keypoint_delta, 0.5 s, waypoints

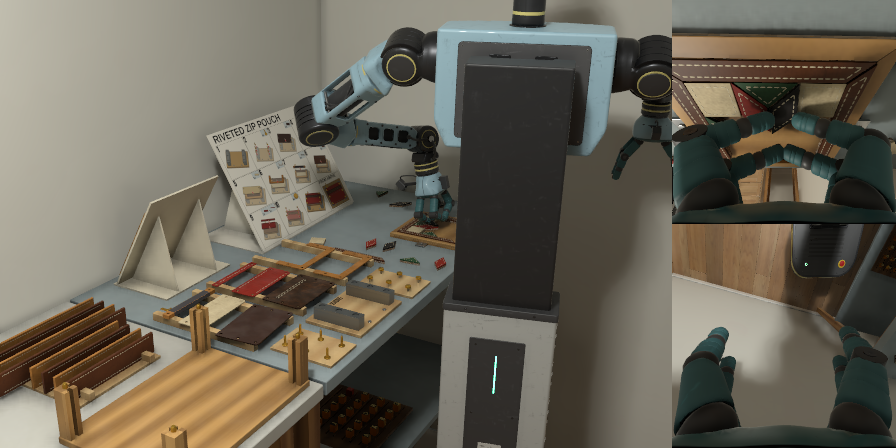R 695 544 1753, 0 100 0, -96 0 27, 112, tips 19 -66 131, 19 66 131, -19 66 131, -19 -66 131. L 255 726 1913, 22 97 -13, 51 0 86, 14, tips 19 14 109, 19 -16 109, -19 -6 108, -19 6 108. Base. Camera 739, 0 35 94, 100 0 0

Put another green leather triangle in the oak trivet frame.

R500500500501500500501500500t500500500i500500500m500500500r500500500 L494487509512500520496501483t500511500i500490500m500482501r500518501 B500500500
